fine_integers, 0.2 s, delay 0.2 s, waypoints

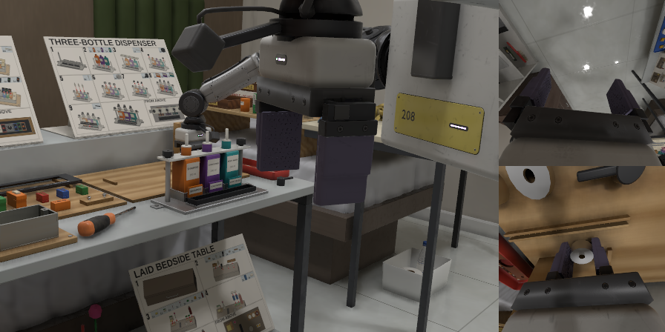R 263 -771 31, 0 0 -100, 89 45 0, 33. L 506 347 294, 0 0 -100, 0 -100 0, 94. Base. Camera 719 740 400, -37 -90 -23, -93 38 4
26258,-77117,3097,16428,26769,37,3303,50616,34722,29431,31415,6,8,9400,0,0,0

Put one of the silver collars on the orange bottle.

26259,-77117,7397,16436,26798,-19,0,50572,34720,29401,31412,10,19,9400,-12,22,2
